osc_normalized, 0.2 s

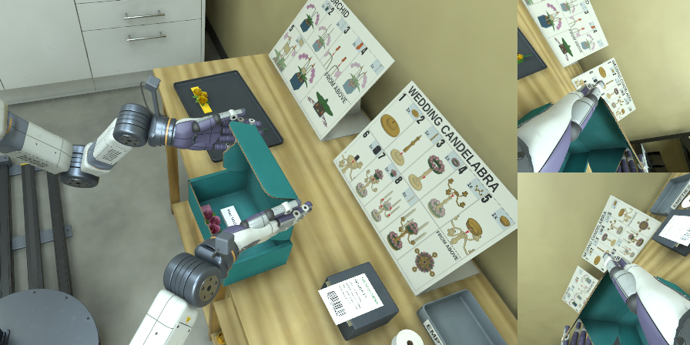R 654 17 1072, 16 98 10, 95 -12 -27, 30, tips 56 104 74, 27 143 97, 5 153 102, -16 147 95, -39 125 82. L 623 122 1072, 69 -72 10, -71 -64 28, 30, tips 55 -104 74, 26 -143 97, 4 -154 102, -17 -148 94, -40 -125 82. Base. Camera 513 -462 1718, 17 61 -77, 98 -13 11

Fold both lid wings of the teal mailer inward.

[-0.106, -0.029, -0.073, -0.027, 0.060, 0.000, 0.38, 0.000, 0.000, 0.000, 0.000, 0.000, 0.000, 0.000, 0.000, 0.000, 0.000, -0.007, 0.013, -0.003, -0.012, 0.017, -0.110, -0.039, -0.070, -0.017, 0.068, 0.003, 0.38, 0.000, 0.000, 0.000, 0.000, 0.000, 0.000, 0.000, 0.000, 0.000, -0.001, 0.000, 0.002, 0.000, 0.007, 0.003, 0.000, 0.000, 0.000]
